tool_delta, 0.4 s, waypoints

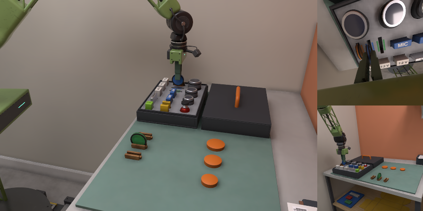R 78 423 1104, 0 100 0, -27 0 -96, 7. Base. Camera 1332, 0 44 90, 100 1 0

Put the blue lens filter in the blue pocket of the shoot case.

R500501515500500500493 B500500500
